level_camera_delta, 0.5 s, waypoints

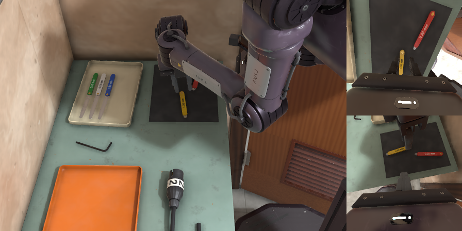R 125 830 868, -57 82 9, 15 0 99, 0. L 7 852 902, 12 99 1, 99 -12 8, 28. Base. Camera 895, -2 73 68, 100 3 0

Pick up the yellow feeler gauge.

R500500500500500500501 L499530499500500500500 B500500500
